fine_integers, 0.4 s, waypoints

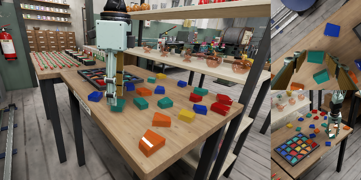R 620 -223 855, 0 0 -100, 72 69 0, 71. Camera 384 -637 1073, 57 72 -38, 80 -60 6
62049,-22325,85495,12377,28869,-2,7145

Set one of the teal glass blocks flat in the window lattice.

62028,-22266,83982,12363,28840,-6,6543
